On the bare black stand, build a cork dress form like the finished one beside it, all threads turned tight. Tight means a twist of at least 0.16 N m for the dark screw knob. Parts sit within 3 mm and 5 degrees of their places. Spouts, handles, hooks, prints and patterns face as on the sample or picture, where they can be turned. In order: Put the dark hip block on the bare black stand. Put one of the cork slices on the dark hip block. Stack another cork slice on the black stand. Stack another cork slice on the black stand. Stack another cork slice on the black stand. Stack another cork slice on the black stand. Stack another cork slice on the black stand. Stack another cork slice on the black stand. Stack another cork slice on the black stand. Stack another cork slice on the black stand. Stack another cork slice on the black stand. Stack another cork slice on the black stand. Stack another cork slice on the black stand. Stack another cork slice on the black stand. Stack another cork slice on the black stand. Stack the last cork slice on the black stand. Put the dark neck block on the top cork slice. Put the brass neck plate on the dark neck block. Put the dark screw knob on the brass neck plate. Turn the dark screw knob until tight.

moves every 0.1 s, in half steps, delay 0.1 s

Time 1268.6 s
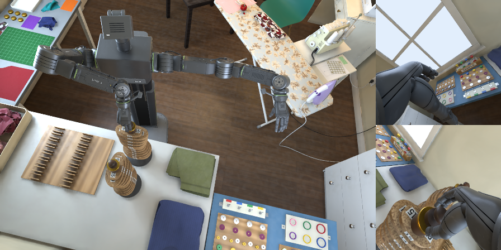C565 R452768376500600501517501402041t512512605i520565605m505565605r492534551l482533546e377694407 L629752379503595470491530595080t513510603i518411604m503410605r489410602l476412586e568741450

R496498501498354499500r500500502l500500502
R496498501498356499500l500500501
R498498499497358497500t500503500i500498500m500497500r499500502l500500502
R498500499499372496500t500505500i500496500m500495500
R498500501501392496500t500505500m500495500r500500501
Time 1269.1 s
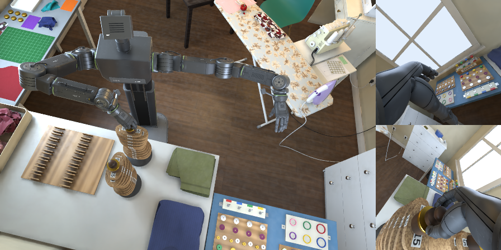C565 R452768376498600499596502470038t513514605i520564605m505564605r492534555l482532550e356718396 L629752379503595470491530595080t513510603i518411604m503410605r489410602l476412586e568741450

R497500503503422495500t500502500i500496500m500495500e511568466
R497498505501448498500t500500499i500501500m500495500
R497498505501480498500t500509499i500497500m500497499l500500499
R497498505500508500500t501518496i499492499m500494498r500500498l500500498
R497498505500544500500t501519496l501500498
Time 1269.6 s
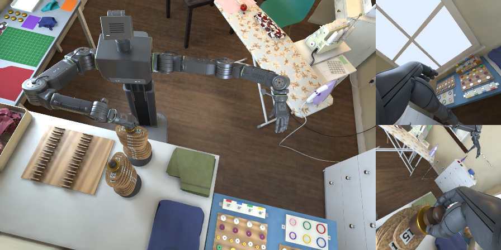C565 R452768376500600500599500514033t513515604i520562605m505560606r492534555l482533550e357727392 L630753378503595470491530595080t513510603i518411604m503410605r489410602l476412586e568741450

R497498505500574500500m500493497r500500498l501500498
R499498504500604500500t503519495i499492498m500492497r500500498l501500498e505398548
R499498504500624500500t504520495i499491498m500491497r500500498
R499496504501636498500t504522494i499490498m500490497r500500498l500500498
R499496504499642498500t505523493m500490496r500500498l500500498e585376560
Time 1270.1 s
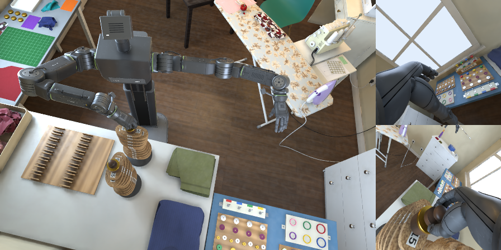C565 R452768376499600500593501464030t511518604i520561605m505560605r492534552l483533547e357714398 L629752379503595470491530595080t513510603i518411604m503410605r489410602l476412586e568741450

R501496502499644498500r500500498
R501496502498646499500r500500498l500501498e629412546
R500496500496648499500
R500496500496648501500e646450535
R500496500496648501500r499501499l500501499
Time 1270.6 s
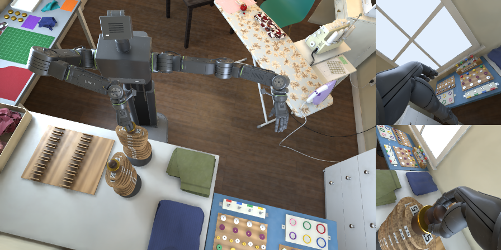C565 R451768376500600501512501401030t511518604i520561605m505560605r492534549l482533544e382691410 L629752379503595470491530595080t513510603i518411604m503410605r489410602l476412586e568741450

R499496498498644501500
R498496499498630501500e617500520
R498496501501610502500t505518496i499493499m499492498r500501499e608496533
R498496501501580502500t502506499i500498499m500497499r501500500e587494538
R498496501500554500500t500499500i500501500m500501500e565494534
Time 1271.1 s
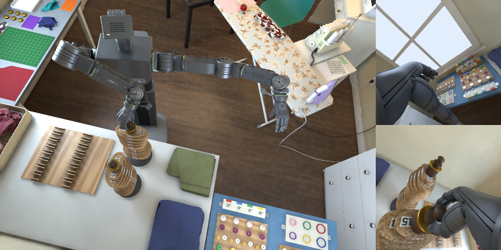C565 R451768376501600500435501424030t511517604i520561605m505560605r491535548l482534543e400690413 L630752379503595470491530595080t513510603i518411604m503410605r489410602l476412586e568741450

R498496501i500502500m501502500r500499501
R498496501t501499500i500502500m500502500
Rt501499500i500503500m500502500
Rt501498500i500503500m500503500
Rt501498500m500502500
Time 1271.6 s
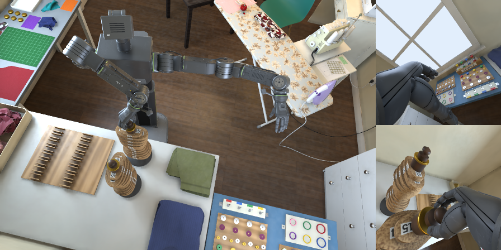C565 R452768375501600500419501441037t510514604i520563605m505563605r492534549l482534543e408689417 L630752379503595470491530595080t513510603i518411604m503410605r489410602l476412586e568741450

hold
R497500505500496500500l500499501
R497500505500486500500t501500500r500500503l500499503e489504489
R497500505500466500500m500501500e466508474
R497502503500440500500t501501500r500499503l500499504e436514455
R497500503500412500500t501501500r500499503e413516453
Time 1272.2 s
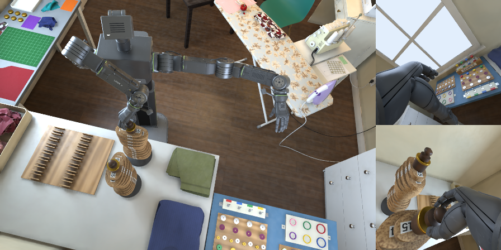C565 R452768376500600500426500433040t511512604i520565605m505565605r492534551l482533546e403689414 L630752379503595470491530595080t513510603i518411604m503410605r489410602l476412586e568741450

R497500503498386501500r500500502l500500503
R497498503498368499500r500500502
R497498505498358499500
R498498507499356498500r500500501e365540470
R498498507500354500500r500501501
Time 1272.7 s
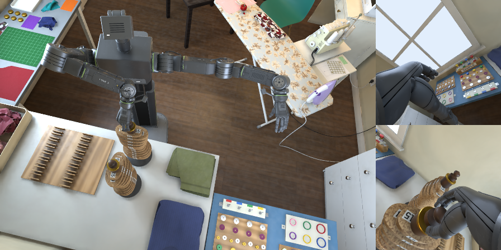C565 R452768375500600500488500401040t512513604i520565605m505566605r492533554l482533549e385692409 L629752379503595470491530595080t513510603i518411604m503410605r489410602l476412586e568741450

R497500505498354499500
R497500503498354499500e392586463
R496500501498356499500
R498498501499356498500
R498498501499366496500t500505500i500495500m500495500
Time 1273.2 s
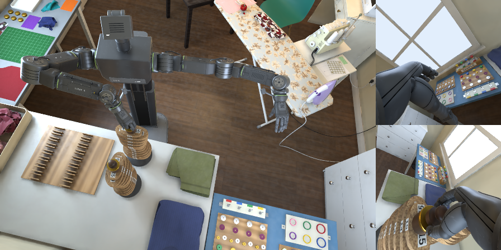C565 R451768376498600500577502437040t512513604i520565605m505566605r492534555l482533550e361706402 L629752379503595470491530595080t513510603i518411604m503410605r489410602l476412586e568741450

R498498501501380496500
R498498501501406496500t500505500i500495500m500495500
R497498503501434496500t500501500i499500500m500499500
Rt500510498i499496499m500496499r500500499
R497498505499494498500t500518496i499492499m500493498r500500497l501500498e503504497
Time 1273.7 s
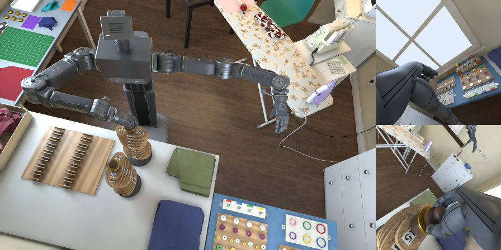C565 R452768376500600500599500511034t513515605i520562605m505562605r492534555l482533550e357727392 L629752379503595470491530595080t513510603i518411604m503410605r489410602l476412586e568741450

R497498503500526500500t500519496e497474511
R499498502500558500500i500491498m500492497r500500498
R499498502500588500500t501517496r500500498l500500498
R499498502502614499500m499491497r500500498e517384553
R499498502501630498500t502518495r500500498l500500498
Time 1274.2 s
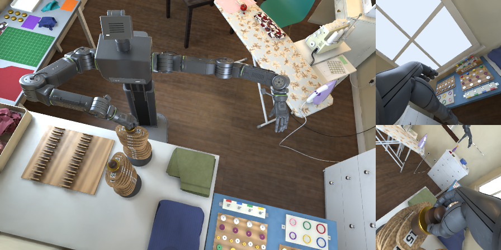C565 R452768376499600500598501481031t512517604i520560605m506561605r492534552l482533547e356716397 L629752379503595470491530595080t513510603i518411604m503410605r489410602l476412586e568741450

R499498502501640498500t503521494i498491498m499490497r500500498l501501498
R498498501499644498500t503523494i498489498m500489497r500500498
R498498501499648498500t503524493m500488496r500500498l500500498e619404548
R498496499498648499500i499488497r499501498l500500498
R496496499498648499500e643442538
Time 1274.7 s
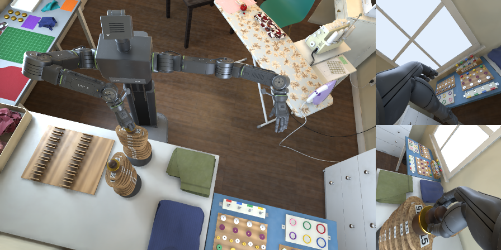C565 R452768376499600502551502414030t511518604i520560605m505561605r492534549l483534544e368698406 L629752379503595470491530595080t513510603i518411604m503410605r489410602l476412586e568741450

R496498499498648501500
R496498499498648501500
R494498502499638502500
R494496502501620502500t504525493i498490498m500490497r500501499l500501500e615498527
R495496504501594502500t502513498i499495499m500495499r500501500e597494538
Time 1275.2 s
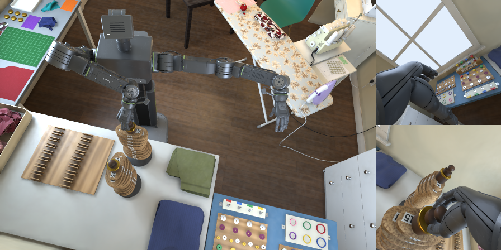C565 R452768376501600500454500411030t511517604i520559605m505560605r491535548l482534543e394690411 L630752379503595470491530595080t513510603i518411604m503410605r489410602l476412586e568741450

R497496503500566500500t500501500i500501500m499500500r500499500l500499500e577492539
Rt500499500m500501500r500499500l500499500
R497498505500506500500i500502500m500502500e513502503
R497500505502474499500t501499500i500503500m500502500e476506482
R497500505502442499500t501498500i500503500m500503500e439514461
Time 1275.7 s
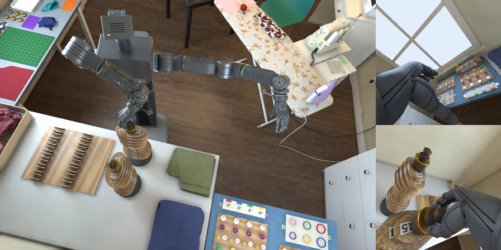C565 R451768375500600499421500439035t511514605i520560605m505562605r492534547l482534543e407689417 L630752379503595470491530595080t513510603i518411604m503410605r489410602l476412586e568741450

R497500503500410500500t500497500i500503500e413514455
R497500503500384500500
R499498504499368498500t500499500i500502500r500500503l501499502
R500498506500360500500t501501500m500501500l501499504
R500498506498356499500r500500506e368540472
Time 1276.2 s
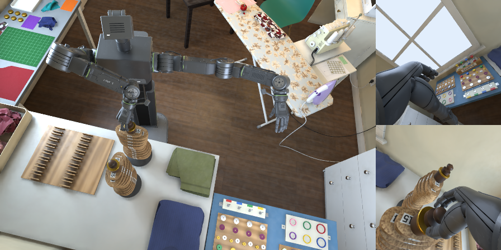C565 R451768375500600501469500405041t511511605i520564605m505565605r492534548l482533543e390691410 L629752379503595470491530595080t513510603i518411604m503410605r489410602l476412586e568741450

R497500505498354499500
R497500505498354499500r500500504l500501503
R497500503499354498500r500500502l500500503
R497498503499356498500l500500502
R496498501499356498500l500500501
